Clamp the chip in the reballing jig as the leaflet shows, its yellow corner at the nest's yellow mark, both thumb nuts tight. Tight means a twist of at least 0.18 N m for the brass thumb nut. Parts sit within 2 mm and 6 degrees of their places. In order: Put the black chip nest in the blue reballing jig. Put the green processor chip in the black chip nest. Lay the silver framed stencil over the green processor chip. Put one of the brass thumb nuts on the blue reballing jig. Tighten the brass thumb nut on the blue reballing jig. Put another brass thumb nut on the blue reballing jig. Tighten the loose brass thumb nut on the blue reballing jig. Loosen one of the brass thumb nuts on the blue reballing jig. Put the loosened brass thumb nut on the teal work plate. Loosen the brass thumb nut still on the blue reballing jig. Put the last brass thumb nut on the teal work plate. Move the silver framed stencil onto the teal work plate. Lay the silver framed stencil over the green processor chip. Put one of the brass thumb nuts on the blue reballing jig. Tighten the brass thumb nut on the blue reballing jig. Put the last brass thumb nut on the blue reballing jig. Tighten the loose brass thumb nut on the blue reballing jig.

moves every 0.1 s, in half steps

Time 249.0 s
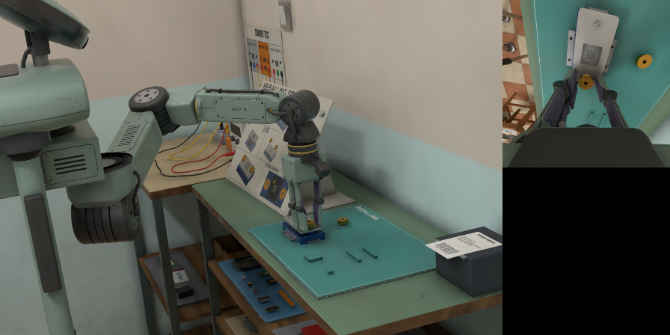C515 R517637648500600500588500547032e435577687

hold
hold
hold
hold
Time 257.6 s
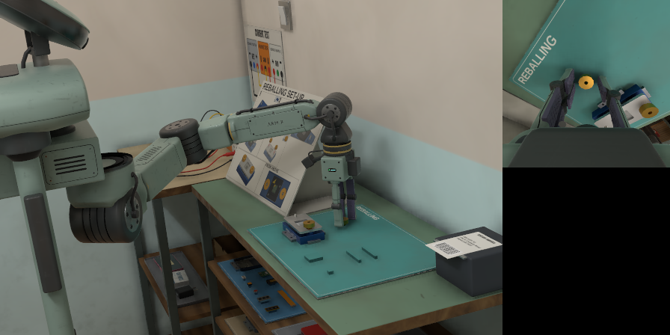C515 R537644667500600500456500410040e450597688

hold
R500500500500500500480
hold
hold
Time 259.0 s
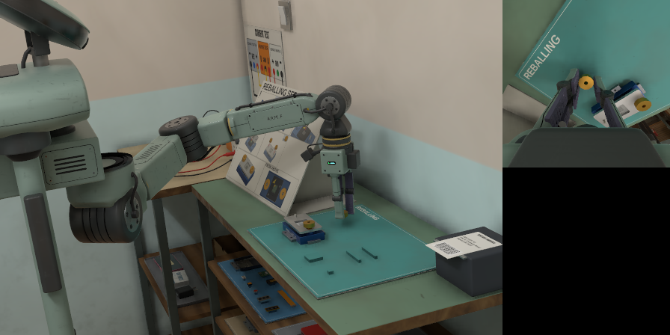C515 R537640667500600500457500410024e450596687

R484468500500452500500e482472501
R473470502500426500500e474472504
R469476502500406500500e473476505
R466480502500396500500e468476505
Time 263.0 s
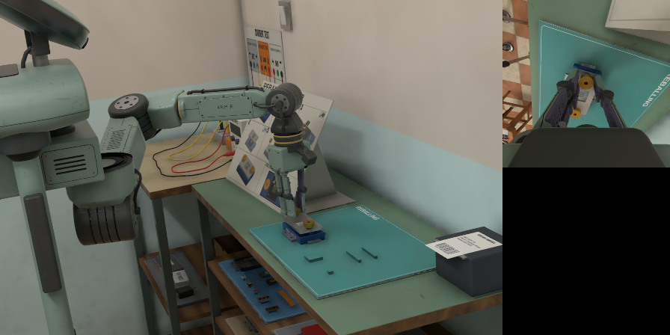C515 R510636668500600500588500547024e422581690

R501500502500618500500
R501500502502622499500e507530508
R501500502500622500500
R501500502500622500500
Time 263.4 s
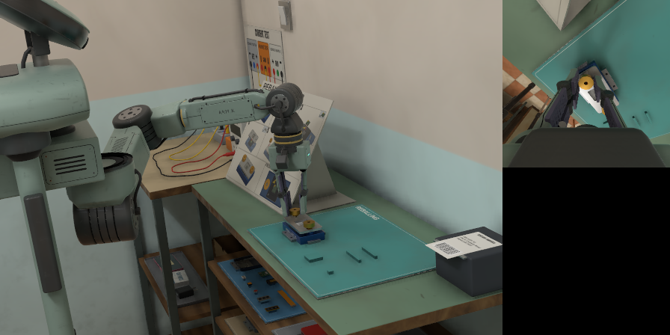C515 R510636668500600500596500472024e424588692

R500500500500622500500e506528506
R500500500502622499500e500502500
R500500500502620499500e495490499
R498500501500620500500
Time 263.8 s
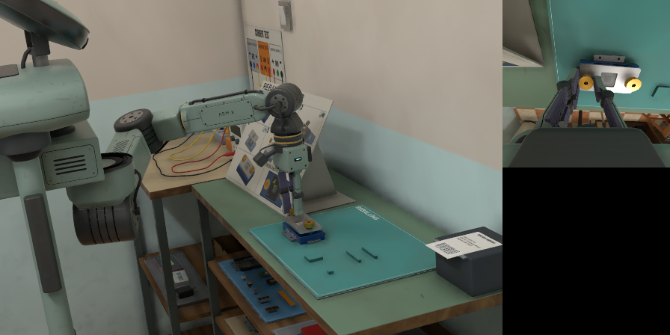C515 R510636668501600500527500404024e424590692

R499500503501618502500e503504501
R499500503501614502500e501486497
R499500503500588500500
R499500503502556499500
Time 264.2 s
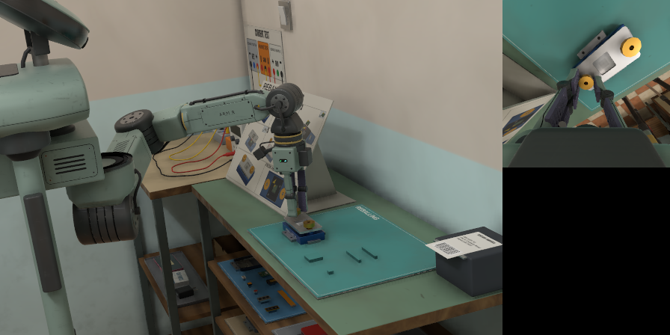C515 R510636668500600500456500410024e424591692

R499500503502542499500e500504500
R499500503500540500500
R499500503500540500500
R499500503501544502500e500498500
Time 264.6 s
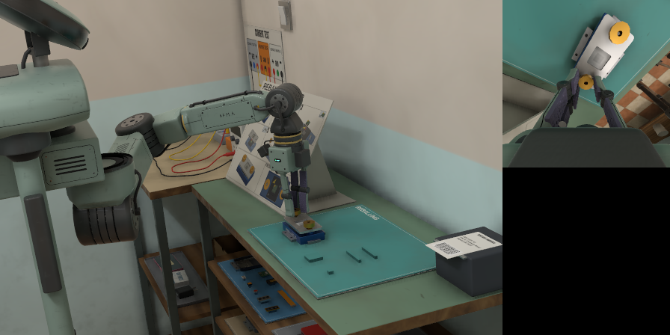C515 R510636668500600500431500428024e425593693

R499500503503572501500e498480497
R499500503502602499500e497494499
R499500503500616500500e501508502
R499500503500620500500e499492498
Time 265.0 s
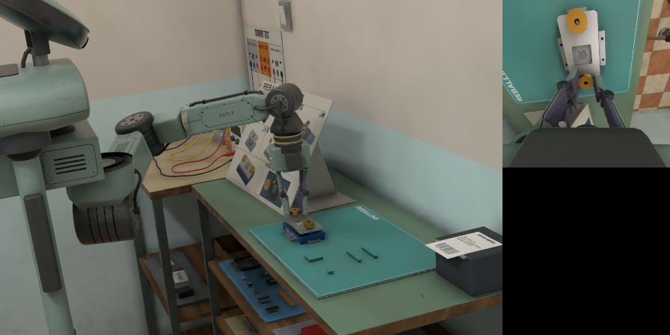C515 R510636668500600500400500493024e425592693

R501500502500620500500e497494499
R501500502502622499500e501510502
R501500502500620500500e499494498
R499500503500618500500e499492498
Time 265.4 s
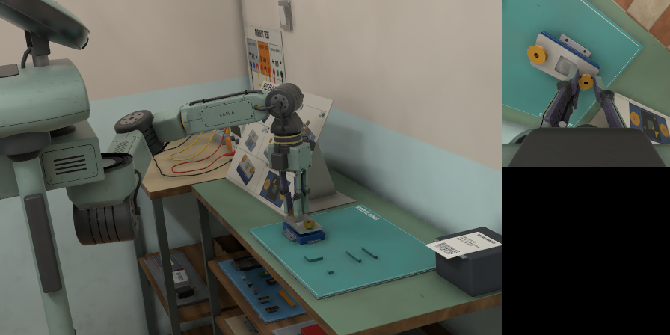C515 R510636668500600500432500573024e424591693

R499500503500618500500e501510502
R499500503502614499510
R501500502500572500508
R499500503500528500500
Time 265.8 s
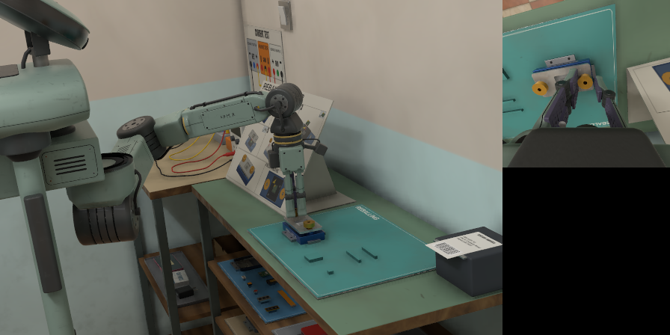C515 R510636669500600500490500600031e425595693

R500502500
R499502498500492500500e497492499
R499500498500450500500e498480497
R500498500500404500500
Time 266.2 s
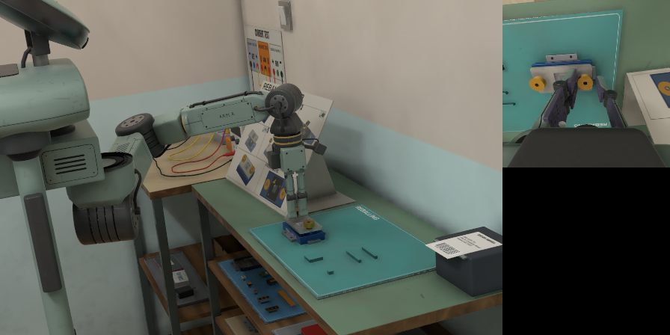C515 R510636669500600500466500594032e425593693

R500500500500382500500e492472495
R500500500500380500500
R499498498500382500500e491468493
R501500497500378500500
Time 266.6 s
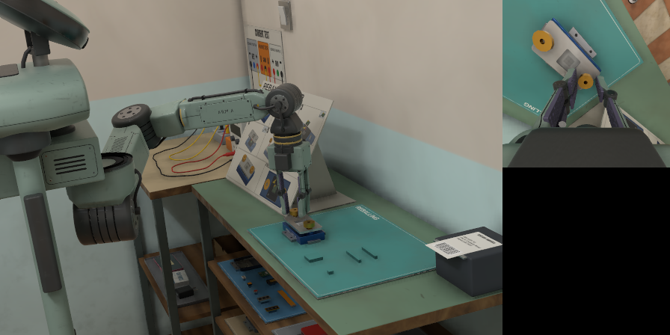C515 R510636669500600500410500544032e423587692

R502500499500378500500e497464490
R503500501500380500500
R500500500500378500500e493460488
R500500500499380498500e494480494
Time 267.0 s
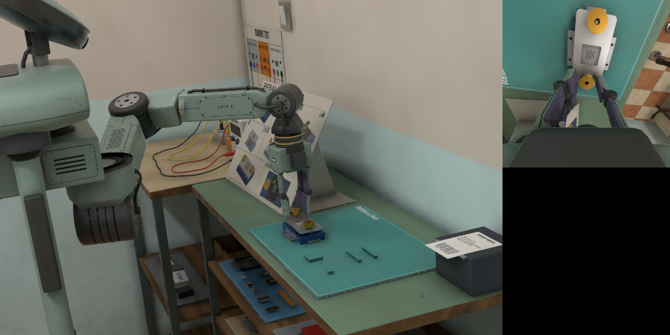C515 R510637668500600500410500456032e423579690

R500498500499380498500e499496498
R500500500500380500500
R500500500500382500500e503504501
R500500500500378500500
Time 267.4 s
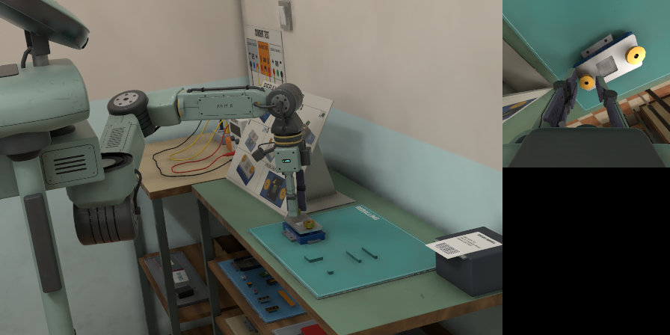C515 R510636668500600500488500401032e422579689

R501500502500378500500e504508502
R501500502500378500500
R500500500500378500500e498502501
R498500501500380500500
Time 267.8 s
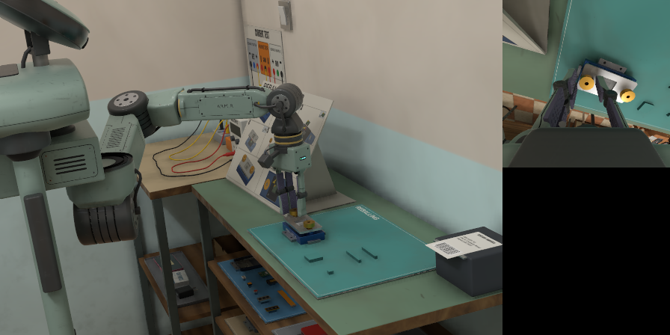C515 R510636669500600500570500429032e422579689

R500500500500380500500e500500500
R500500500500380500500e501506502
R500500500500380500500
R500500500502380499500e497504502
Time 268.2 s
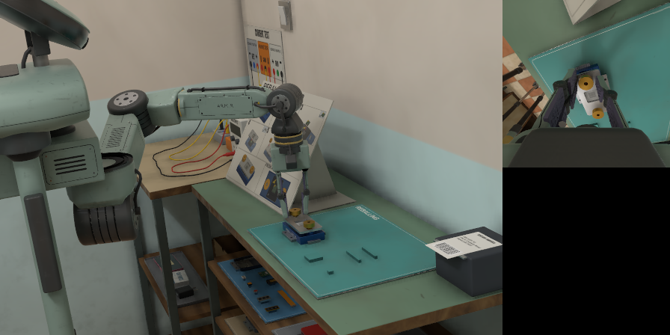C515 R510636669500600500600500498032e422578689

R500500500502378499500
R500500500500388500500
R498500501500428500500
R498500501500474500500
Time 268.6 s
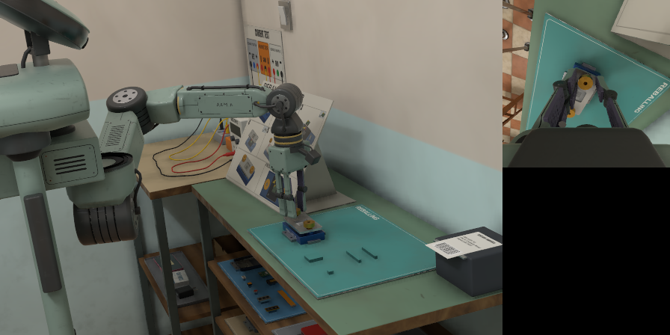C515 R510636669500600501573500569032e422576689

hold
hold
R502500499500500500488
hold
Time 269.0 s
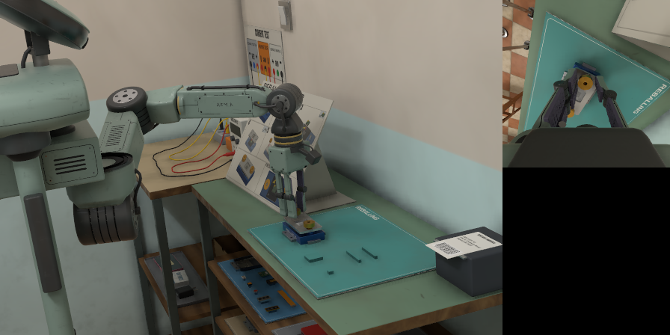C515 R510636669500600501572500569029e422576689

R500500500
hold
hold
hold
R501500502500508500500
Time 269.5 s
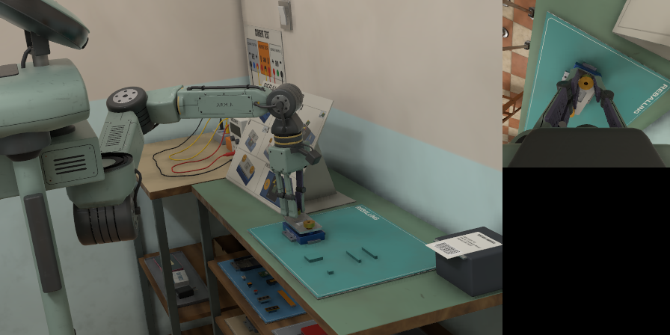C515 R510636668500600500573500568024e422576688

R501500502500550500500e500512504
R501500502500594500500
R501500502500616500500e503536512
R501500502500620500500
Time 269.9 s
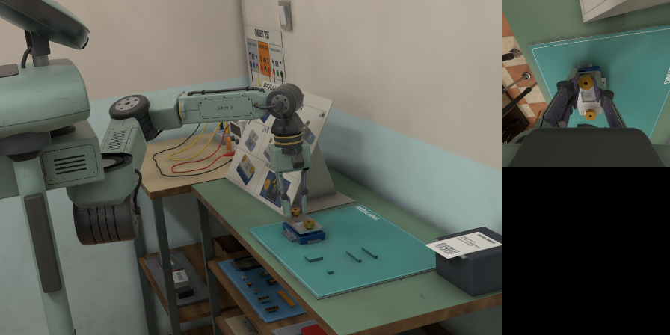C515 R510636668500600500600500507024e423581690

R501500502500622500500e503534510
R501500502500620500500
R500500500500620500500e504528507
R500500500500618500500
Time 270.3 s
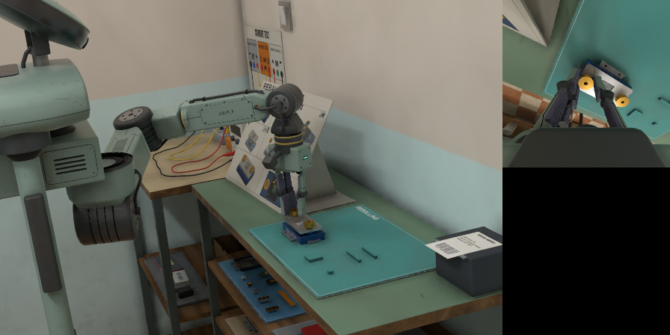C515 R510637668500600500575500434024e424589692

R500500500500618500500e506530506
R498500501500622500500e500500500
R498500501500620500500e495490499
R499500503500622500500
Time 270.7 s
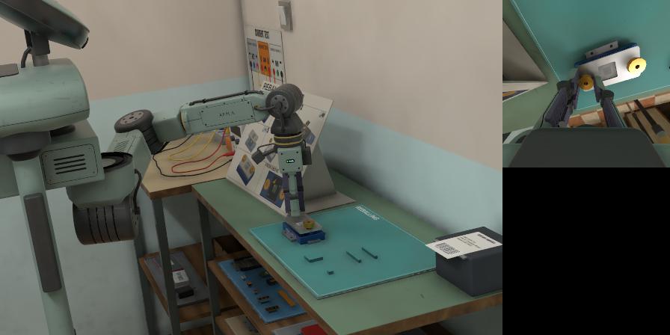C515 R510637668500600500497500400024e424591693

R499500503501622502500e500498500
R499500503502622499500e496486498
R499500503502622499500
R499500503502620499500e502500499
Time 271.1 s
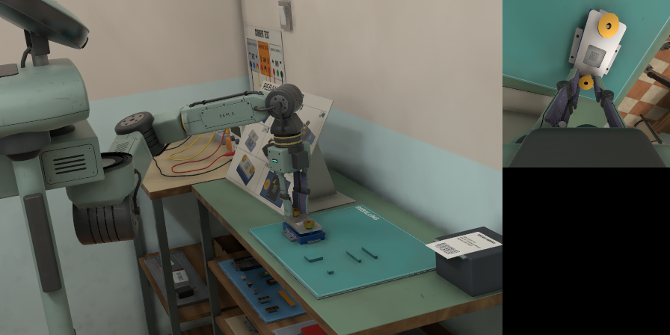C515 R510637668500600500414500449024e425592693

R499500503500622500500e496488498
R499500503500622500500e500500500
R499500503500622500500e500502500
R501500502502620499500e499492498
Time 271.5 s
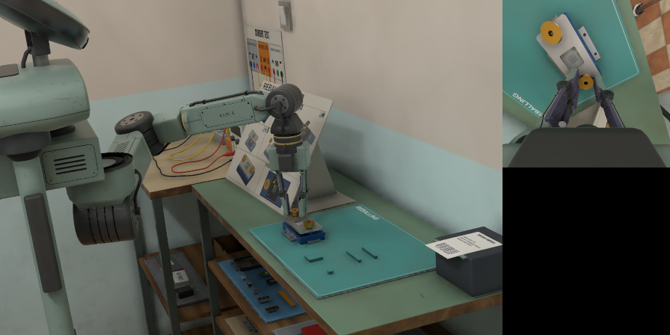C515 R510637668500600500407500536024e424592693

R501500502502620499500e500500500
R501500502500620500500e501506502
R499500503500618500500e499492498
R499500503500614500510e497496499
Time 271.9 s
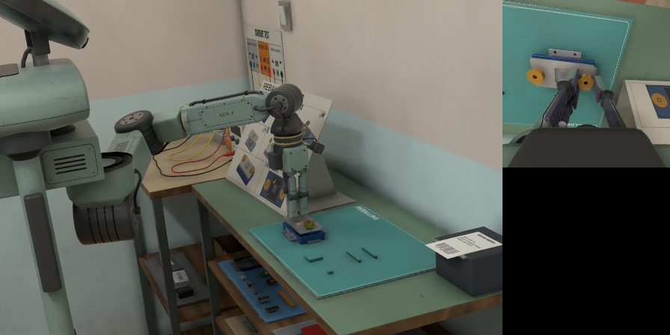C515 R510637668500600500469500595025e424591693

R499500503500570500508
R500500500500526500500
hold
R499500498500492500500
